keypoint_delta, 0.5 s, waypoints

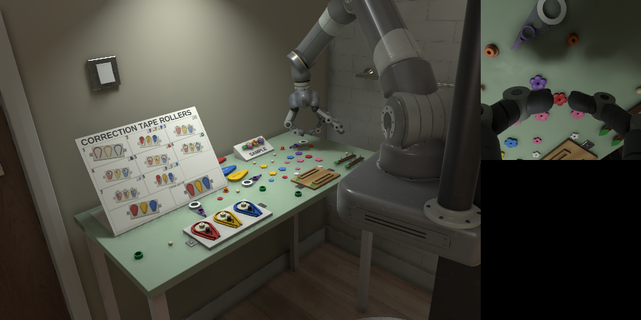R 218 497 1369, 7 100 -2, 99 -7 -13, 14, tips 0 -20 158, 30 125 157, 0 18 160, -30 124 157. Base. Camera 569, -3 39 92, 100 7 0

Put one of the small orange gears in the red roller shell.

R523542549501500507507498491t500500500i500500500m500500500 B500500500
